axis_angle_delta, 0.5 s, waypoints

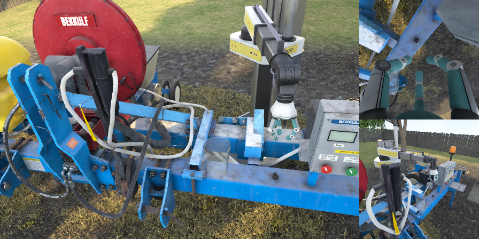R 483 624 229, 8 13 -99, 57 81 15, 37, tips 0 -26 147, 23 13 146, -23 13 147. Camera 1194 1147 925, -38 -72 -58, -85 52 -9

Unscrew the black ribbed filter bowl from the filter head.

position: 0.0 0.0 6.9; rotation: -0.83 0.55 -0.01 0.4; gripper: 3.8; thumb: 0.0 0.0 0.0; index: 0.1 0.0 0.0; middle: 0.0 0.0 0.0
